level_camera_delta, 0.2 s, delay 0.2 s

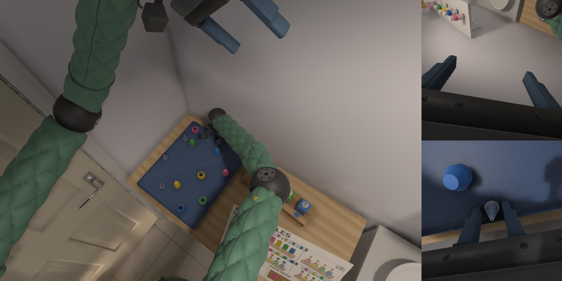R -29 1145 649, 0 100 0, -79 0 61, 34. L 48 256 323, 72 67 -18, -48 68 55, 110. Base. Camera 1169, -5 87 49, 100 6 0

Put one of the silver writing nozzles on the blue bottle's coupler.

R500504500500500500500 L500500499 B500500500
